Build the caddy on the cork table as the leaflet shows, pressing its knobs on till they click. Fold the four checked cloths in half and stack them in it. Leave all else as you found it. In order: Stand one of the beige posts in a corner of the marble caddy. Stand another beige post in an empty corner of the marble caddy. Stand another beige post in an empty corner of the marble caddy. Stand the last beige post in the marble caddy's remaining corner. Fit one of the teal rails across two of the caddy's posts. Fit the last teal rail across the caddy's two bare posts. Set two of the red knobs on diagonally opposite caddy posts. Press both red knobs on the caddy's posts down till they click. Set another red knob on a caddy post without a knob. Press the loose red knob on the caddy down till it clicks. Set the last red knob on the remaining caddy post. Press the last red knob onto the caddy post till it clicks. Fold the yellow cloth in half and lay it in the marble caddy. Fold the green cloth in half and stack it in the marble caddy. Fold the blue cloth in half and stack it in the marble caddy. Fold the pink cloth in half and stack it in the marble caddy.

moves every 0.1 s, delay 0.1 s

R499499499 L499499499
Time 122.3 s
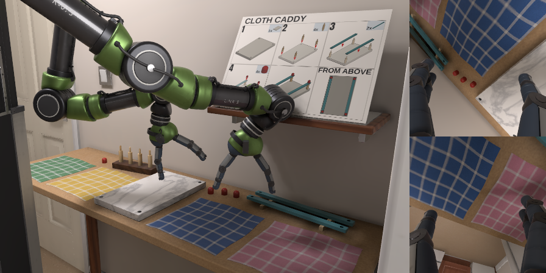C514 R525591466500600500599500490126t500425646i512574647m488574647e466511432 L481591506548588495413548509126t500575645i512426647m488426647e384544515

R501500494500502499500
R504501486501506499500
R508502474501510498500
R512503464501514497500
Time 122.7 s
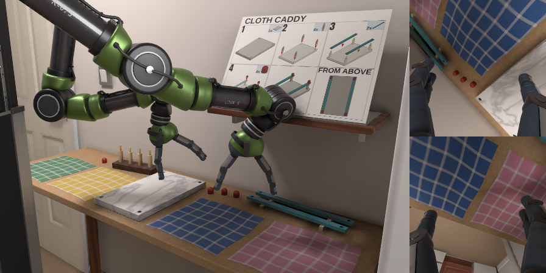C514 R526591464500600500599500486126t500425646i512574647m488574647e466512431 L481591506548588495413548509126t500575645i512426647m488426647e385544515

R513504455501517496500
R513505450501520496500
R511504447501521496500
R509503445502522496500
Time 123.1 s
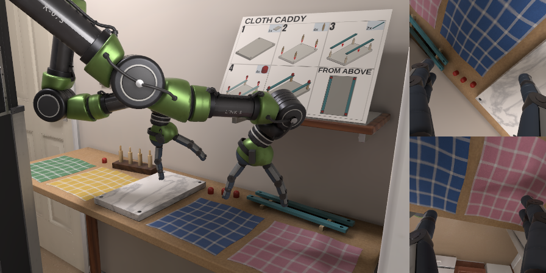C514 R531593449504600501594496467126t500425646i512574647m488574647e464518422 L481591506548588495413548509126t500575645i512426647m488426647e385544515

R506502444502522496500
R503502444502522496500
R500500444501522496500
R497499444501522496500
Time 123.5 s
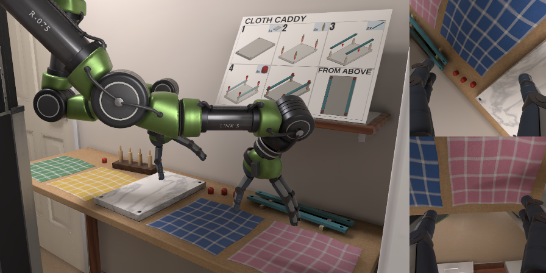C514 R534594431509600501583493444126t500425646i512574647m488574647e459525411 L481591505548588495413548509126t500575645i512426647m488426647e384544515

R494498445501522496500
R491498446502522496500
R488496447502522497500
R485495447502522497500
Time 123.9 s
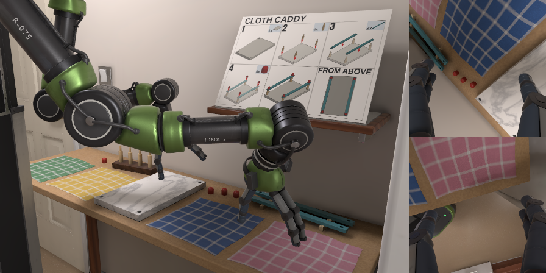C514 R532593413514599500566491425126t500425646i512574647m488574647e451531403 L481591505548588495413548509126t500575645i512426647m488426647e384544515

R483494449502522497500
R480493450502522497500
R477492452502522497500
R475491454503522497500
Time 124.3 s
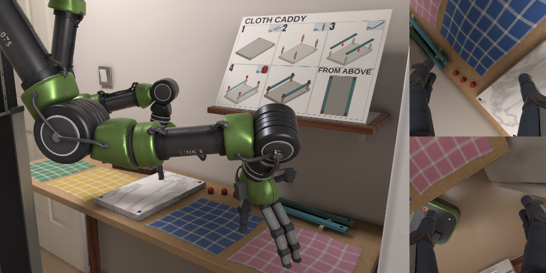C514 R527591396517599499544492411126t500425646i512574647m488574647e441537396 L481591505548588495413548509126t500575645i512426647m488426647e385544515

R472489456503522497500
R470488458503522497500
R467487460503522497500
R465486462503522497500
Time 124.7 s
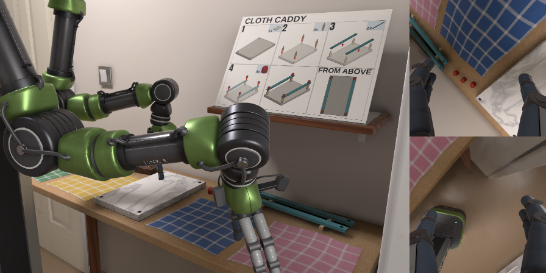C514 R518588381520598498520494402126t500425646i512574647m488574647e430541393 L481591505548588495413548509126t500575645i512426647m488426647e385544515

R463484465503522497500
R461483468503521497500
R459482471503521496500
R458481473503521496500
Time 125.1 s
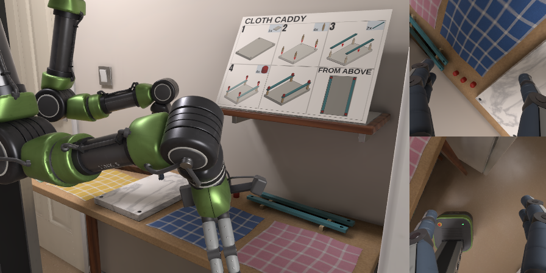C514 R506583369523597497495498400126t500425646i512574647m488574647e418545393 L481591505548588495413548509126t500575645i512426647m488426647e385544515

R457479477504522496500
R456477480504522497500
R456476483504522497500
R455474486504521496500
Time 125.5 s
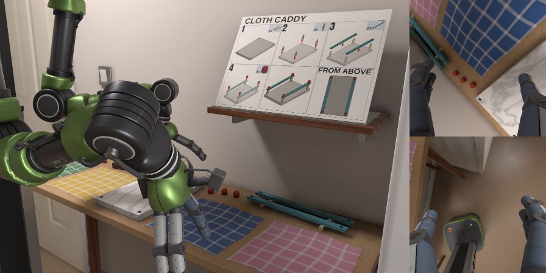C514 R491576361526596495470503405126t500425646i512574647m488574647e407547397 L481591505548588495413548509126t500575645i512426647m488426647e385544515

R454473490504521496500
R454471493505521496500
R456471497505521496500
R458471500504520495500
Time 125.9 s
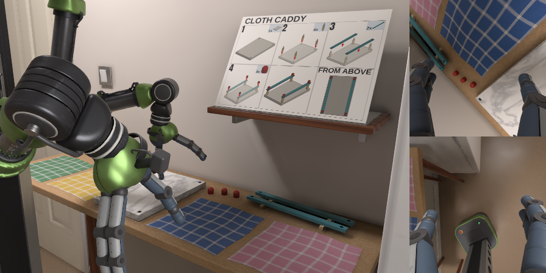C514 R477567358530595493448510415126t500425646i512574647m488574647e397547404 L481591505548588495413548509126t500575645i512426647m488426647e385544515

R464473503504517496500
R470477503503514497500
R479483503502510498500
hold
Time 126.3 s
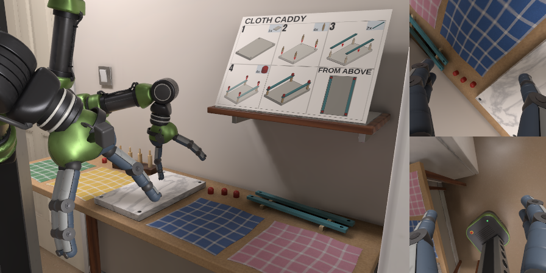C514 R465558358533594491434516427126t500425646i512574647m488574647e391547413 L481590505548588495413548509126t500575645i512426647m488426647e385544515

hold
hold
hold
B500500501
B500499505
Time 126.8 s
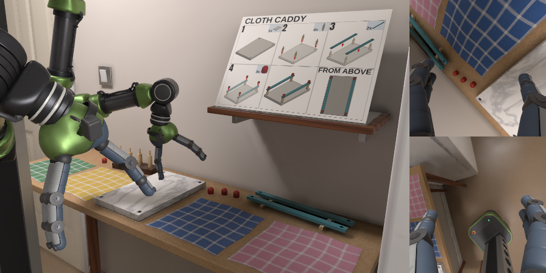C514 R464557358533594491431517430126t500425646i512574647m488574647e390546415 L481591505548588495413548509126t500575645i512426647m488426647e385544515

B499497514
B498495524
B497493533
B497491542
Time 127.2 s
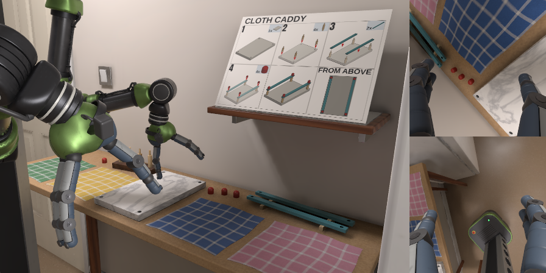C514 R467557361533594492434517427126t500425646i512574647m488574647e391546414 L479591508548588497412548505126t500575645i512426647m488426647e382544514

B497490550
B496488558
B496487564
B496485570
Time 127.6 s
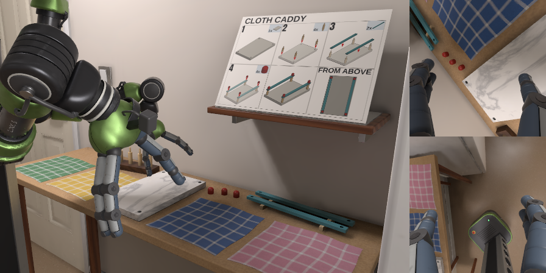C514 R479557369534594497445517418126t500425646i512574647m488574647e396546411 L469591517548588504412548493126t500575645i512426647m488426647e373544509

B495484574
B495484578
B495483581
L499500500 B495483583
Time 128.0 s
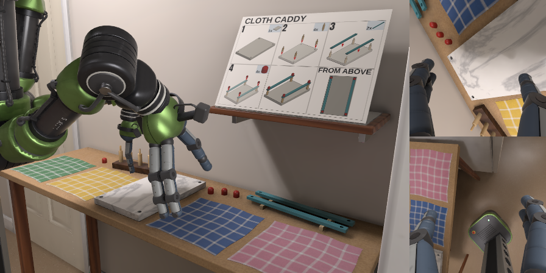C514 R494557386534594504464517408126t500425646i512574647m488574647e404546409 L452591528546588514416548474126t500575645i512426647m488426647e360544499

B495483583
B495483582
B495483580
B495484576
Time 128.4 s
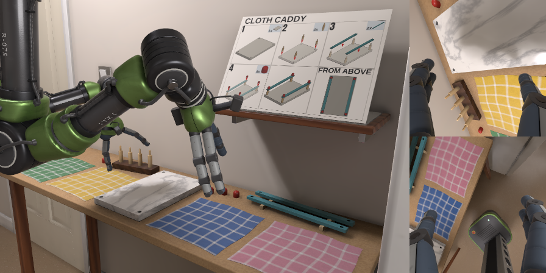C514 R506557408532594512488517402126t500425646i512574647m488574647e413546408 L431591535541588525425548454126t500575645i512426647m488426647e348544485

B496485572
B496486567
B496487561
B496489554
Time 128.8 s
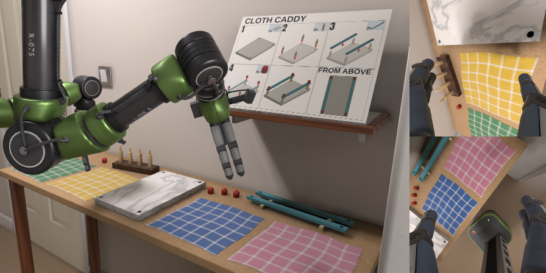C514 R512557429528594519509517402126t500425646i512574647m488574647e421546409 L411591537535588533437548439126t500575645i512426647m488426647e341544470

B497491546
B497492537
B498494528
B499496519
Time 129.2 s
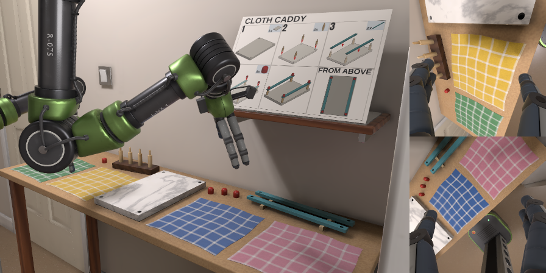C514 R513557443525594523523517404126t500425646i512574647m488574647e427546411 L398591536529588538446548431126t500575645i512426647m488426647e339544460

B500498509
hold
hold
hold
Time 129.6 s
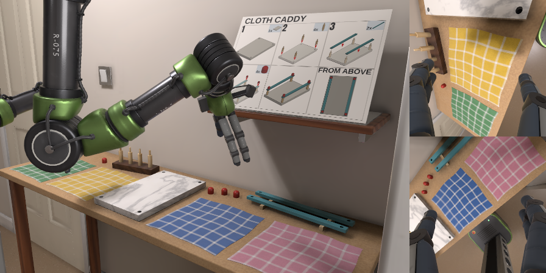C514 R514557447525594524527517405126t500425646i512574647m488574647e428546412 L395591536528588539448548429126t500575645i512426647m488426647e338544457

hold
L502498503500497499500
L505496507500493497500
L509494512500488496500
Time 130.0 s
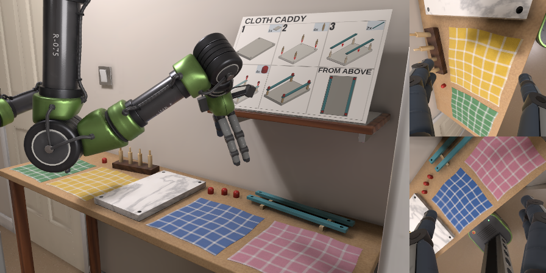C514 R513557447525594524527517405126t500425646i512574647m488574647e428546412 L395591536528588539449548429126t500575645i512426647m488426647e338544458

L512492515500484495500
L514491517499482494500
L515489517499480493500
L515488517498479493500
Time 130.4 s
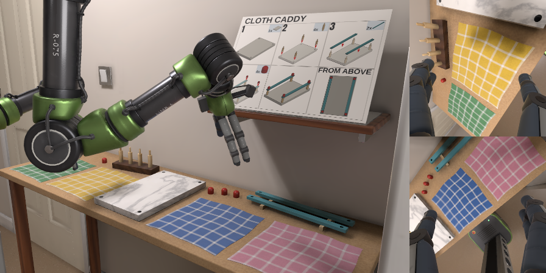C514 R514557447525594524527517405126t500425646i512574647m488574647e428546412 L399588541526586543464550421126t500575645i512426647m488426647e341545461

L515488517497479493500
L514488516496479493500
L514487516496479493500
L514487514495479493500
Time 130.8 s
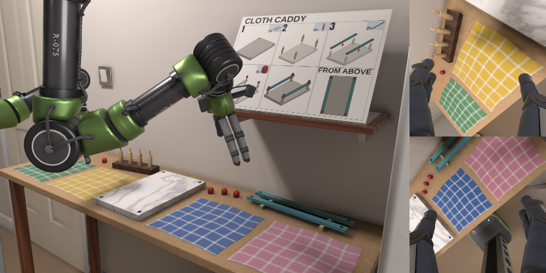C514 R514557447525594524527517405126t500425646i512574647m488574647e428546412 L404585547522586546488549414126t500575645i512426647m488426647e346547467

L514487513495479493500
L514486512494479494500
L513486511493480494500
L513485510492480494500
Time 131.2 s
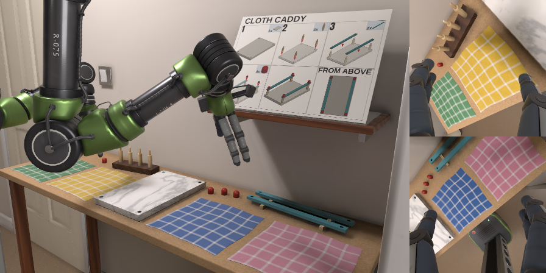C514 R514557447525594524527517405126t500425646i512574647m488574647e428546412 L409580551517587546513544411126t500575645i512426647m488426647e350547473

L513485508492480494500
L514484507491480494500
L514484506490481494500
L514483505489481494500
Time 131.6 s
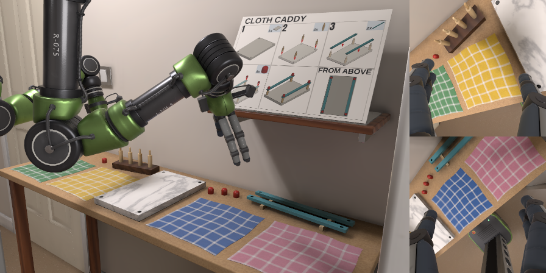C514 R514557447525594524527517405126t500425646i512574647m488574647e428546412 L413576554512590541536534413126t500575645i512426647m488426647e354547480

L513482503488482495500
L514481502488482495500
L514480501487483496500
L513481499487484496500
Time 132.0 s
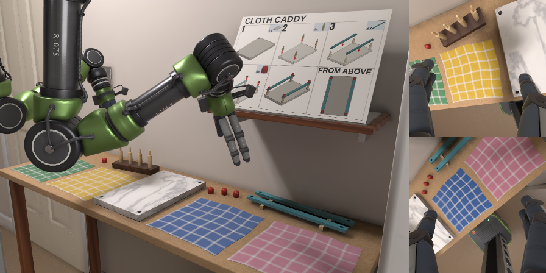C514 R514557447525594524527517405126t500425646i512574647m488574647e428546412 L418570556510595531556520420126t500575645i512426647m488426647e359547486

L512481499487485496500
L510483498489487497500
L508485498491490498500
L505490498
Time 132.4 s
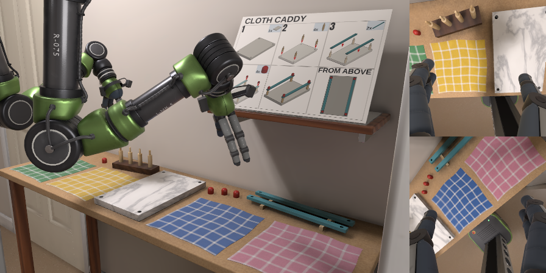C514 R514557447525594524527517405126t500425646i512574647m488574647e428546412 L423564555509598519570507429126t500575645i512426647m488426647e363546492

L502495499497497499500
hold
hold
hold
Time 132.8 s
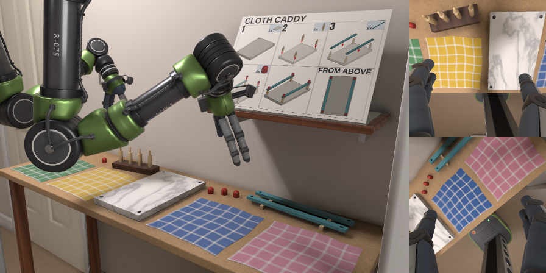C514 R514557447525594524527517405126t500425646i512574647m488574647e428546412 L424562555510599514574502433126t500575645i512426647m488426647e364545494

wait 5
R499501499 L499501499
R499507499e500507500 L499506499e500507500
R499515499e501516500 L499515499e500516500
R499524499e500524500 L499524499e500524499
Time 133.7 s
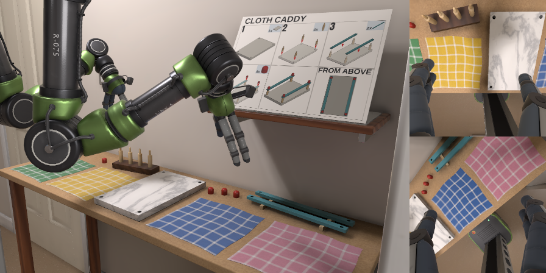C514 R514558447525594524527517405126t500425646i512574647m488574647e428547412 L424562555510599514574502433126t500575645i512426647m488426647e364546494

R499530499e498527500 L499531499e499527498
R500531500e498527500 L499531499e499528498
R500531499e498527500 L499530499e499528498
R499528499e500527500 L499527499e500527500
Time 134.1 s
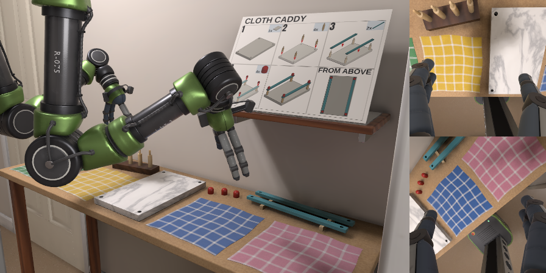C514 R514567447524594524526517405126t500425646i512574647m488574647e427555412 L424572555510599514574502433126t500575645i512426647m488426647e363554494

R499527499e500527500 L499527499e500527500
R499526499e501527500 L499526499e500527500
R499525500e501527500 L499526499e500527500
R499525499e501527500 L499525499e500527501
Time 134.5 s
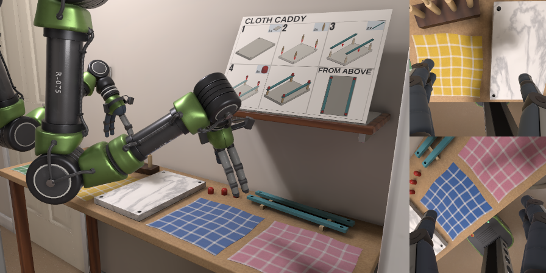C514 R514576447525594524527517405126t500425646i512574647m488574647e427564412 L424581555510599514574502433126t500575645i512426647m488426647e363563494

R500521499e503528500 L499522499e501527502
R500515499e504523500 L500515500e502521503
L500507500
hold
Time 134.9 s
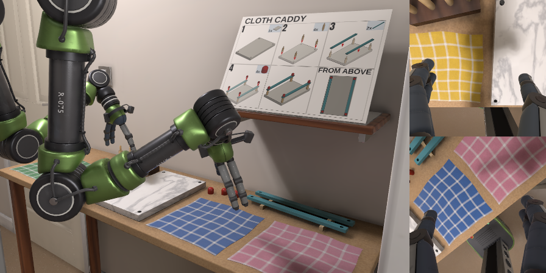C514 R514584447525594524526517405126t500425646i512574647m488574647e427573412 L424589555510599514574502433126t500575645i512426647m488426647e363572494

hold
hold
L502500504499499500500t500492500i500509500m500509500
L506500510498497501500t500488500i500512500m500512500
L510501517497496502500t500488500i500511500m500511500
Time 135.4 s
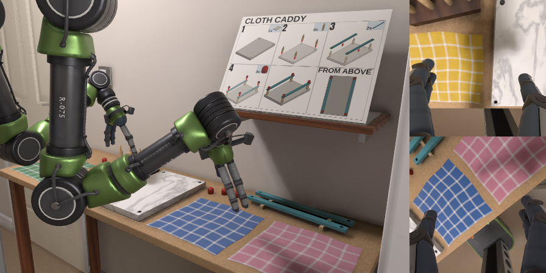C514 R514584447525594524527517405126t500425646i512574647m488574647e428574412 L424589555510599514574502433126t500574646i512428647m488428647e364573495

L513501521496495502500t500489499i500511499m500511499
L515501525496494502500t500489500i500511500m500511500
L517501528495493503500t500489500i500511500m500511500
L517501529495492503500t500488500i500512500m500512500
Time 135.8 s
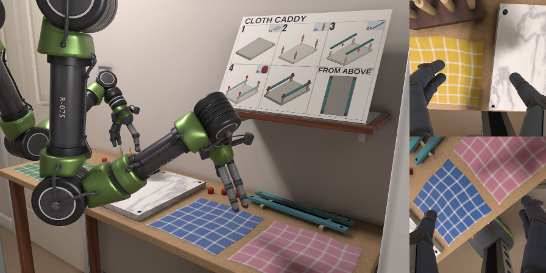C514 R514584447525594524527517405126t500425646i512574647m488574647e428574412 L428590562507599510578501437098t500558645i512444647m488444647e368570501

L518501529495492503500t500488500i500512500m500512500
L517501528495492502500t500489500i500512500m500512500
L516500526496493502500t500488500i500512500m500512500
L514500522497494502500t500488500i500512500m500512500
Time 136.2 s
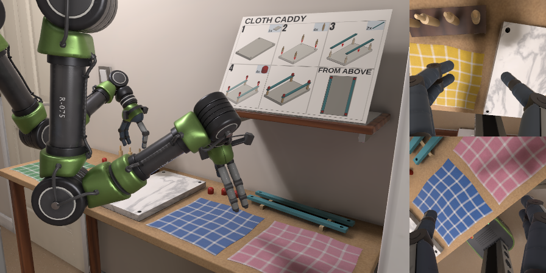C514 R514584447525594524527517405126t500425646i512574647m488574647e428574412 L434590571502600504583500444070t500544646i512457647m488457647e375566511

L511500517498496502500t500488500i500512500m500512500
L506500511498497501500t500497500i500502500m500502500
Lt500488497i500509498m500509498
Lt500498500i500502500m500502500
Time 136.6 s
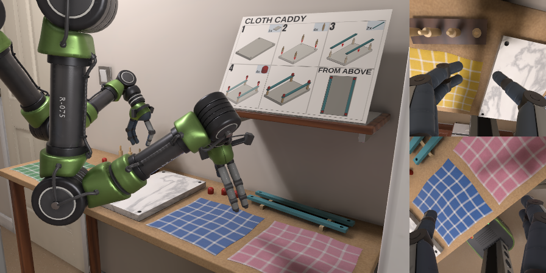C514 R514584447525594524527517405126t500425646i512574647m488574647e428574412 L438591578500600500586500449046t500532646i512469647m488469647e379562518

Lt500488497i500510498m500510498
Lt500500501i500501501m500501501
L500499499t500493498i500506499m500506499
Lt500504502i500498501m500498501
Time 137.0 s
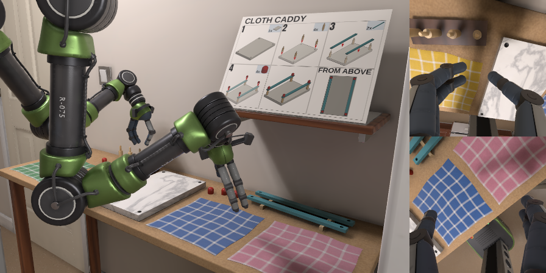C514 R514584447525594524527517405126t500425646i512574647m488574647e428574412 L438591578500600500586500449031t500523644i512476646m488476646e379561518

Lt500503501
L500499499
hold
hold
hold
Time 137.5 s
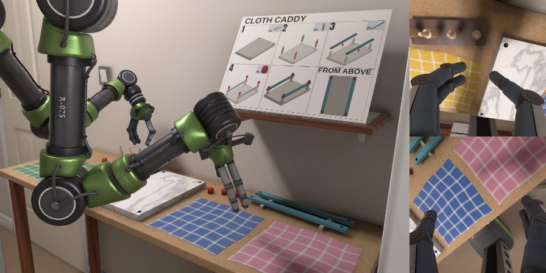C514 R514584447525594524527517405126t500425646i512574647m488574647e428574412 L439591578500600500586500449036t500527645i512474647m488474647e379561518

L501501503t500498500i500502500m500502500
L503502507501499500500t500490497i500508498m500508498
L505503512501498500500t500497499i500503499m500503499
L507504516500497500500t500489497i500509498m500509498
L508505519500497500500t500503502i500498501m500498501
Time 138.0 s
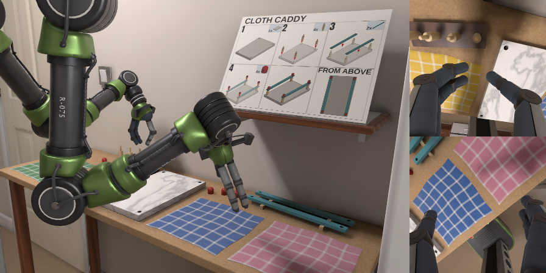C514 R514584447525594524527517405126t500425646i512574647m488574647e428574412 L440591580500600500587500450025t500521644i512479645m488479645e380561519

L509506521500496500500
L509507521501496499500
L508510519501496499500
L506515513
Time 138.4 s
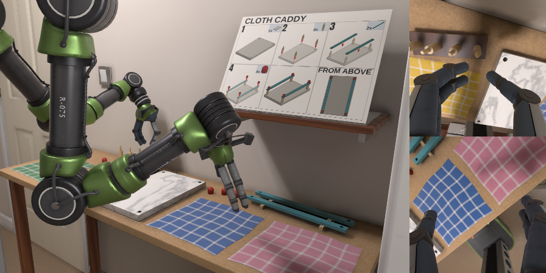C514 R514584447525594524527517405126t500425646i512574647m488574647e428574412 L443594587500600500589500454028t500523645i512478646m488478646e382557524

L503520507
L501523503
L500524501500500500500
L499524500
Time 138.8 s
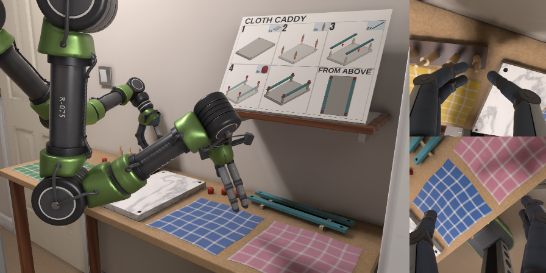C514 R514584447525594524527517405126t500425646i512574647m488574647e428574412 L444600591500600500590500456030t500524646i512477646m488477646e383556526

L499522499
L499519499
L500515499
L500509499
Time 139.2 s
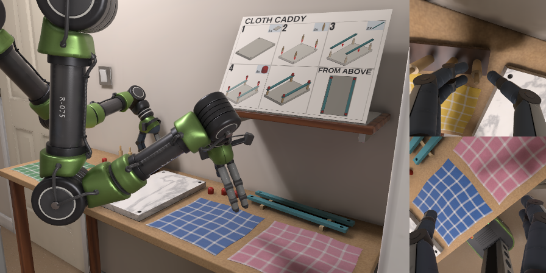C514 R514584447525594524527517405126t500425646i512574647m488574647e428574412 L444607591500600500590500456030t500524646i512477646m488477646e383556526

hold
hold
hold
hold
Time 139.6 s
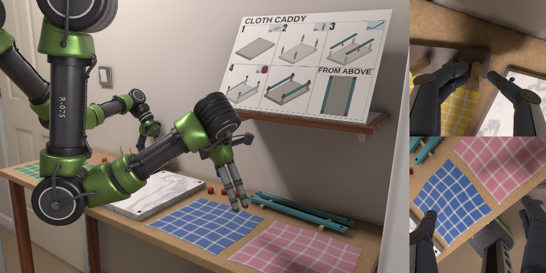C514 R514584447525594524527517405126t500425646i512574647m488574647e428574412 L444610591500600500590500456030t500524646i512477646m488477646e383556525

hold
hold
hold
L498499499
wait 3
Lt500495500i500504500m500504500
hold
Lt500495500i500504500m500504500
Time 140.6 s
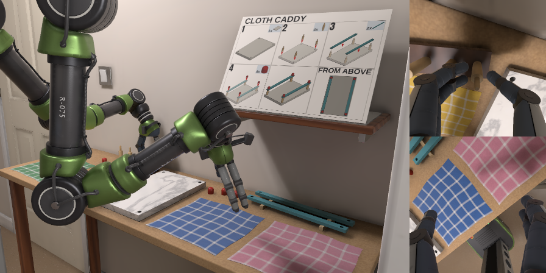C514 R514584447525594524527517405126t500425646i512574647m488574647e428574412 L444610591500600500590500456026t500522646i512478646m488478646e383556525

Lt500495500i500504500m500504500
Lt500495500i500504500m500504500
Lt500495500i500504500m500504500
Lt500495500i500504500m500504500
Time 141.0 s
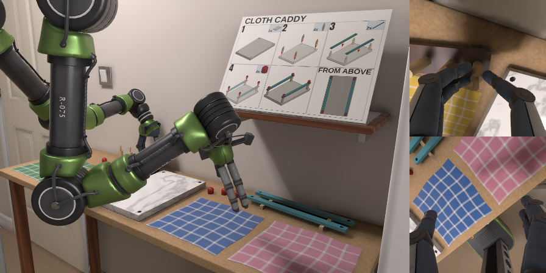C514 R514584447525594524527517405126t500425646i512574647m488574647e428574412 L444610591500600500590500456016t500515646i512483646m488483646e383556525

Lt500495500i500504500m500504500
Lt500499500i500504500m500505500
Lt500495498i500503499m500503499
Lt500485493i500510496m500510496
